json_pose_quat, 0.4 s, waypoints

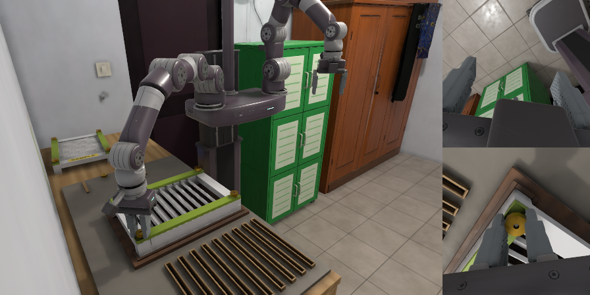R 371 -625 99, 0 0 -100, -69 -73 0, 24. L 327 209 354, 0 0 -100, -71 -70 0, 94. Base. Camera 982 -780 592, -75 53 -39, 58 81 -2
{"right": {"position": [0.371, -0.625, 0.099], "rotation": [0.000, 0.929, -0.370, 0.001], "gripper": 0.024}, "left": {"position": [0.327, 0.209, 0.354], "rotation": [0.001, 0.923, -0.385, 0.000], "gripper": 0.094}, "base": [0.000, 0.000, 0.000]}

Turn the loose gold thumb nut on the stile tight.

{"right": {"position": [0.371, -0.625, 0.098], "rotation": [0.000, 0.926, -0.377, 0.000], "gripper": 0.039}}
